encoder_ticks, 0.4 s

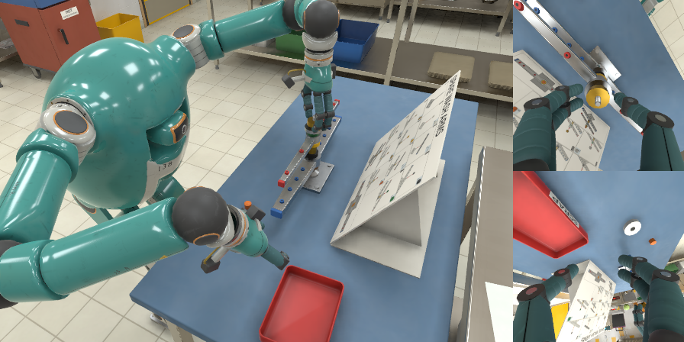R joints 79 80 -35 98 112 -78 -117, 537 -229 130, 14 55 -82, -91 39 11, 57, tips 0 -38 145, 12 36 146, -12 36 146. L joints 121 58 -66 95 -75 103 -160, 503 119 181, 1 0 -100, -68 73 0, 44, tips 0 31 146, 12 -30 147, -12 -30 147. Torso joints 398. Base. Camera 716 -601 663, -35 67 -66, 90 44 -4
2945,2960,1652,3167,3328,1159,718,57,0,-38,145,12,36,146,-12,36,146,3424,2707,1292,3129,1194,3221,228,44,0,31,146,12,-30,147,-12,-30,147,398,0,0,2048

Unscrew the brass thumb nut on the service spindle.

2945,2960,1652,3167,3328,1159,718,58,0,-38,145,12,37,146,-12,37,146,3422,2705,1291,3125,1196,3221,226,42,0,29,146,12,-27,147,-12,-28,147,398,0,0,2048
